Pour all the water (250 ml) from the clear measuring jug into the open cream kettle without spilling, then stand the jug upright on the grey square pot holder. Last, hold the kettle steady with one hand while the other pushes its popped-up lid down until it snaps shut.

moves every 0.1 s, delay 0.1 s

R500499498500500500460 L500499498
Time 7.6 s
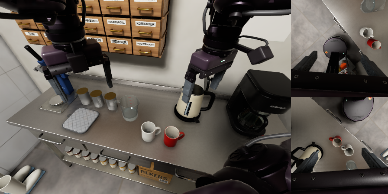C542 R542561324500600500415500448110e595496269 L461556318500600500585500553110e449484231

R499502500501499501460
R498507504502497502460
R496514510503493505500
R494522515505489508500
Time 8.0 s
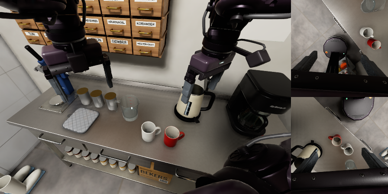C542 R541563326497600502417499445103e597498270 L462556318500600500585500553110e449484231

R492529520508486510460
R490534524510484512460
R487538526511482512471 L499500498
R484539525513481511500e518534514
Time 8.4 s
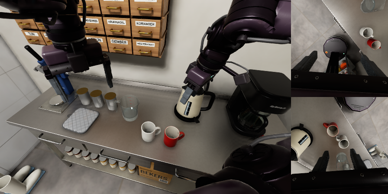C542 R537577336480597510432493427045e607510277 L462556318500600500585500553110e449484231

R482539524515480510500e513528509
R480539523517480508500e508523510
R477539522518480506500
R474538522520479504500
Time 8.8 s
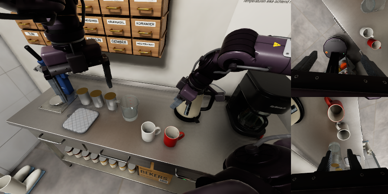C542 R529595347462590522458504409038e613523283 L461556318500600500585500553110e449484231

R471536521522480501500
R468533518523480497500
R464530516523481494500
R460526514523482491500
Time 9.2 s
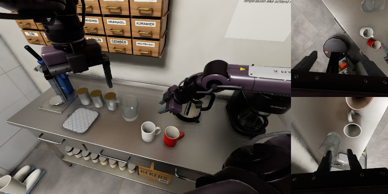C542 R515611356453581535487533407038e612534294 L461556318500600500585500553110e449484231

R459522513523484489500
R458519512522486487500e470584532
R457516511520487484500
R454513510520487482500
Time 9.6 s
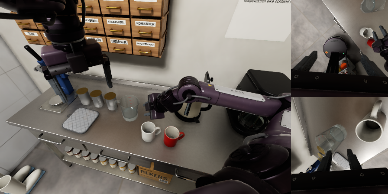C542 R495622362457574551520563425038e599574313 L461556318500600500585500553110e449484231

R453512510520488480500
R453511510519489478500
R454510511517490477500
R456509512516490476500
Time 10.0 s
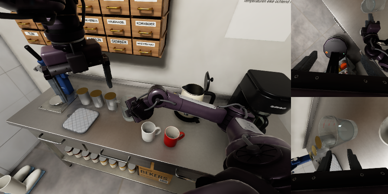C542 R477627366467570563549570447038e580588320 L461556318500600500585500553110e449484230

R459509512516491475500
R463509512514492475500
R468509513513493474500
R472510513512494474500
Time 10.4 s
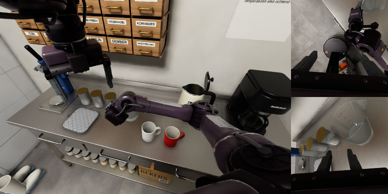C542 R459631372483564575578555470038e554591327 L462556318500600500585500553110e450484230

R478510513510495473500
R484511514509496473500
R489511513508497475500
R494510512506498478500
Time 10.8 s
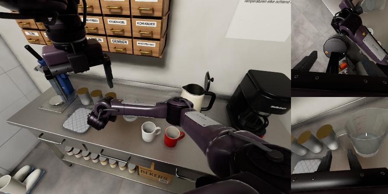C542 R450637378502555584596523483038e533586328 L462556318500600500585500553110e450484231

R497508509505499482500
R500505506503499488500
R501503502502500493500
hold
